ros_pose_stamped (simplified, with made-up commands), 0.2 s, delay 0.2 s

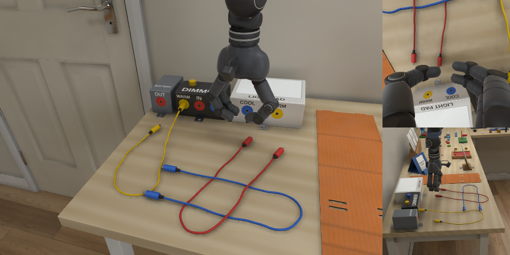R 814 -75 827, -1 1 -100, 5 100 1, 22, tips 0 -23 159, 15 21 160, -15 21 160. Camera 269 -295 1191, 70 46 -55, 51 -86 -7
pose: {position: {x: 0.8142, y: -0.0746, z: 0.8273}, orientation: {x: -0.025, y: -1.000, z: -0.004, w: 0.004}}
gripper: {position: 0.0219}
thumb: {thumb_x: 0.0000, thumb_y: -0.0230, thumb_z: 0.1586}
index: {index_x: 0.0152, index_y: 0.0214, index_z: 0.1604}
middle: {middle_x: -0.0152, middle_y: 0.0215, middle_z: 0.1604}

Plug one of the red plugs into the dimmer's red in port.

pose: {position: {x: 0.8156, y: -0.0941, z: 0.8252}, orientation: {x: -0.038, y: -0.999, z: 0.001, w: 0.002}}
gripper: {position: 0.0218}
thumb: {thumb_x: 0.0000, thumb_y: -0.0229, thumb_z: 0.1586}
index: {index_x: 0.0152, index_y: 0.0213, index_z: 0.1605}
middle: {middle_x: -0.0152, middle_y: 0.0214, middle_z: 0.1605}
